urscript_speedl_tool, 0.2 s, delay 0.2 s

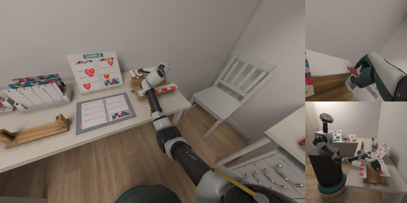R 100 374 669, 23 74 63, 25 -67 70, 13, tips 15 27 124, 15 67 125, 6 43 75, -10 40 66, -22 39 59. Base. Head -26 34. Camera 1262, 7 71 70, 100 -9 0

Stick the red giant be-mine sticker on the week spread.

speedl(in_tool([0.000, 0.024, -0.017, 0.00, 0.00, 0.00]), a=5)
rq_move(220)
set_thumb([0.000, 0.000, 0.000])
set_index([0.000, 0.000, 0.000])
set_middle([0.000, 0.000, 0.000])
set_ring([0.000, 0.000, 0.000])
set_little([0.000, 0.000, 0.000])
set_base([0.000, 0.000, 0.00])
set_head([0.00, 0.00])
